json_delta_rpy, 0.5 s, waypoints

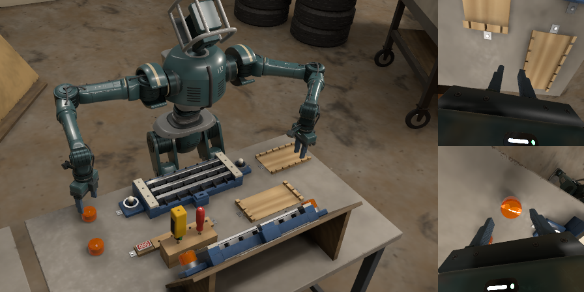R 291 -584 84, 1 0 -100, -63 77 -1, 76. L 460 262 132, 0 0 -100, -99 10 0, 30. Base. Camera 1508 -858 1296, -65 44 -61, 52 85 7

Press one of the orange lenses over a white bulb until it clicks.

{"right": {"position": {"x": 0.1, "y": -1.7, "z": -11.2}, "rotation": {"roll": -0.1, "pitch": 0.3, "yaw": 0.7}}, "left": {"position": {"x": -0.1, "y": 0.3, "z": 0.2}}, "base": {"forward": 0.0, "left": -0.2, "turn_left": 0.0}}
